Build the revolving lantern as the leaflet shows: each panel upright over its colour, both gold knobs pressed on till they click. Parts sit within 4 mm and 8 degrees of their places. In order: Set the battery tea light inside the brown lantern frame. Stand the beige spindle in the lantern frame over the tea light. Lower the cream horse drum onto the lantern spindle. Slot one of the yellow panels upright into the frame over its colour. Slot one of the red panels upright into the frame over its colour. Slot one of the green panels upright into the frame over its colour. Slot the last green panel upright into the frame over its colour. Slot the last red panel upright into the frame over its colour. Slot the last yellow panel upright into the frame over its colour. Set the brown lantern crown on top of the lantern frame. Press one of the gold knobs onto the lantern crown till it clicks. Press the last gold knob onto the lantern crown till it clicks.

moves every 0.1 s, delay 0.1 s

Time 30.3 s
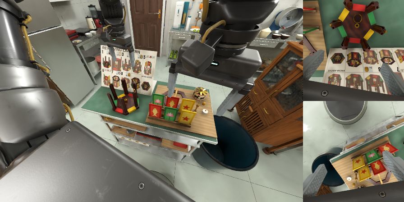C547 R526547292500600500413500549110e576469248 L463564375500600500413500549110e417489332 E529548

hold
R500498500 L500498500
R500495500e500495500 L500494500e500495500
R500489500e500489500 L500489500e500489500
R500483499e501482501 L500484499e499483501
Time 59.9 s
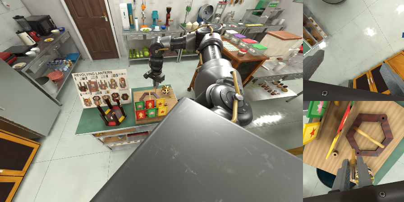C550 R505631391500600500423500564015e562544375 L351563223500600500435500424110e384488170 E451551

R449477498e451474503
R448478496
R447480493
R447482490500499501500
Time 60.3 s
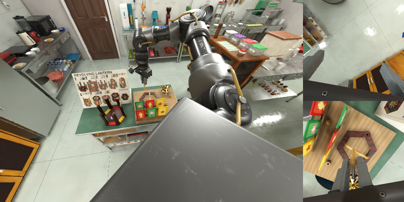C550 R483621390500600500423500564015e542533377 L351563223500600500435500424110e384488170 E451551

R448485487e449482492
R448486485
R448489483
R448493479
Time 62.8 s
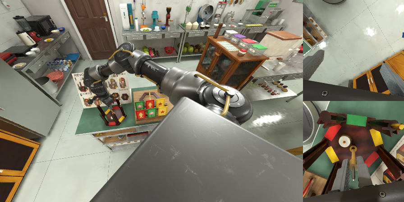C550 R422656359500600500421500562015e476556355 L351563223500600500435500424110e384488170 E451551

R500505500
R500506500
R501506500
R500506500
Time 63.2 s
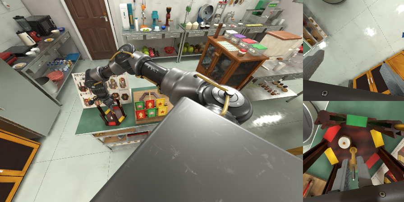C550 R422658358499600500421500562015e476557355 L351563223500600500435500424110e384488170 E451551

R500505500
R500505500
R500505500
R500505500
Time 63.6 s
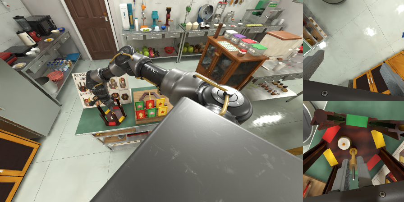C550 R422660358499600500421500562015e476559355 L351563223500600500435500424110e384488170 E451551

R500506500
R500506500
R500506500
hold
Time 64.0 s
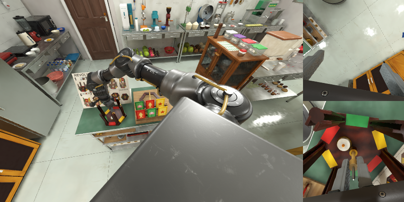C550 R422663358499600500421500562015e475561354 L351563223500600500435500424110e384488170 E451551

R500502500
R500500500
hold
hold
hold
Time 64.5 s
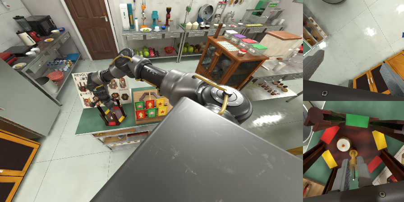C550 R422663358499600500421499562015e475561354 L351563223500600500435500424110e384488170 E451551

hold
hold
R500500500500500500515
hold
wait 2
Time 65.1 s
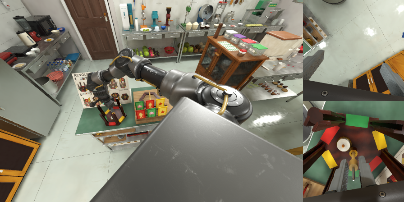C550 R422663358499600500421500562029e475561354 L351563223500600500435500424110e384488170 E451551

R500496500
R500488500
R500477500
R501465500
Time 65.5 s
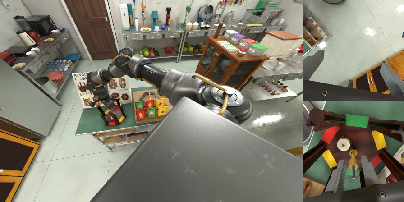C550 R422661358499600500421500562030e475560354 L351563223500600500435500424110e384488170 E451551

R505462504500501500510
R512467512500502500500
R523476523500503500500
R533484532500504500500
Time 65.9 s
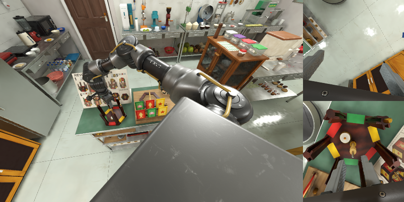C550 R424647361499600500422499563038e480550359 L351563223500600500435500424110e384488170 E451551

R541491538500505499500
R544497538500505499500
R545499536500505500500
R546501534500504500500
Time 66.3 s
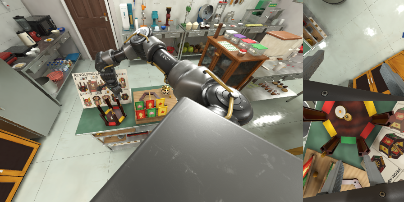C550 R439642375499600501426499568040e494545368 L351563223500600500435500424110e384488170 E451551

R546502533499504500500
R547503533499505499500
R548504533500505499500
R548505531500504500500
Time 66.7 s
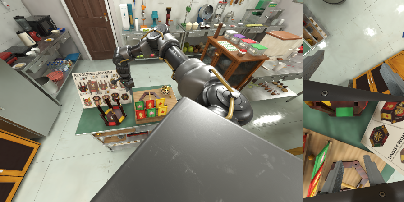C550 R458643389499600500431500572040e511545375 L351563223500600500435500424110e384488170 E451551

R548506530500504500500
R549506529500505500500
R549506528501505500500
R550507528501505500500
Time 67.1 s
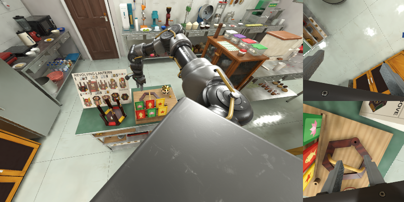C550 R478646402499600500436500577040e527546378 L351563223500600500435500424110e384488170 E451551

R551508527500504500500
R551508526500504500500
R551508525500504500500
R552509523500505499500
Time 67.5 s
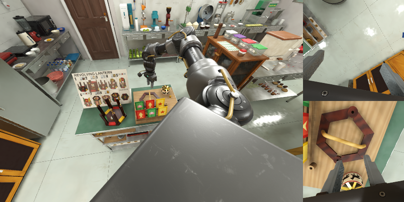C550 R499649413499600500441499580040e541548379 L351563223500600500435500424110e384488170 E451551

R552510521500505499500
R550511520500505500500
R547512518500504500500
R540512513501503500500
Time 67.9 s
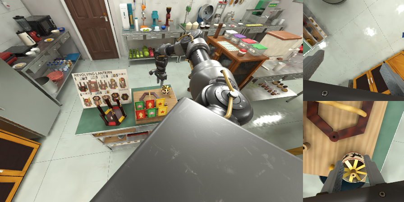C550 R520653422500600500446500584040e550552378 L351563223500600500435500424110e384488170 E451551

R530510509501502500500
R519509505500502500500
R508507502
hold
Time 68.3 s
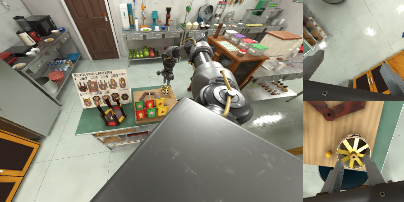C550 R533657426499600500449500586040e555555377 L351563223500600500435500424110e384488170 E451551

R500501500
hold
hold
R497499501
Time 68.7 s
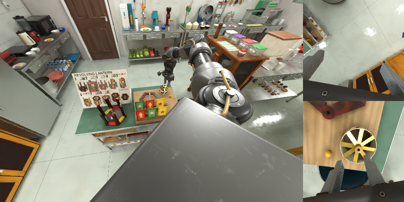C550 R534658427500600500450500586040e555556377 L351563223500600500435500424110e384488170 E451551

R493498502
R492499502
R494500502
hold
